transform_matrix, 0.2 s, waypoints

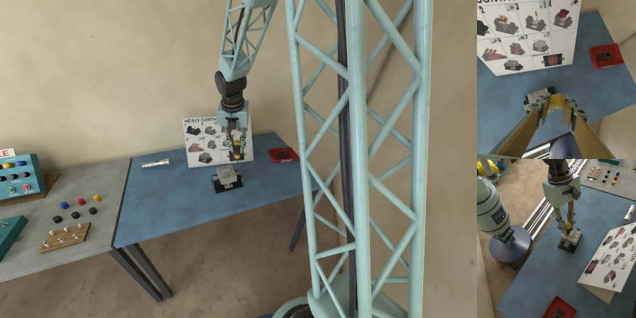R 739 -61 238, 20 -14 -97, -48 -88 2, 31. Base. Head -20 38. Camera 61 180 725, 74 -27 -61, -34 -94 0
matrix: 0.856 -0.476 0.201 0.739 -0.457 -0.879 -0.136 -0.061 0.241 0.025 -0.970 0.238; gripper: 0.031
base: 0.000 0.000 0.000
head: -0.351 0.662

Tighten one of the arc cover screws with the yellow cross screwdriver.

matrix: 0.722 -0.671 0.168 0.740 -0.650 -0.741 -0.170 -0.060 0.238 0.013 -0.971 0.236; gripper: 0.000
